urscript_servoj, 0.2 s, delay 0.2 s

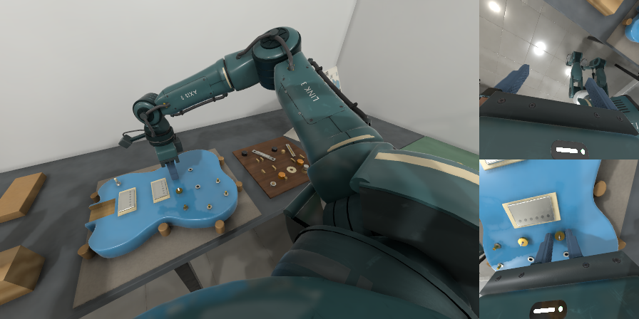R joints 116 28 -127 89 -64 68 151, 510 -164 60, 0 1 -100, 97 -23 0, 26. L joints 19 137 7 107 142 -100 16, 279 369 339, 0 0 -100, 0 -100 0, 110. Torso joints 339. Base. Head -43 39. Camera 91 -59 420, 56 -53 -63, -69 -73 0
servoj([2.0318, 0.4951, -2.2223, 1.5478, -1.1241, 1.1882, 2.6342]) # right
rq_move(196) # right
servoj([0.3282, 2.3855, 0.1175, 1.8628, 2.4760, -1.7527, 0.2879]) # left
rq_move(0) # left
set_torso([0.339])
set_base([0.000, 0.000, 0.0000])
set_head([-0.7578, 0.6824])

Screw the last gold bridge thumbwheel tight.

servoj([1.9625, 0.5367, -2.1131, 1.5476, -1.2117, 1.2556, 1.7091]) # right
servoj([0.3275, 2.3861, 0.1184, 1.8624, 2.4766, -1.7528, 0.2881]) # left
set_base([0.000, 0.000, -0.0001])
set_head([-0.7567, 0.6823])
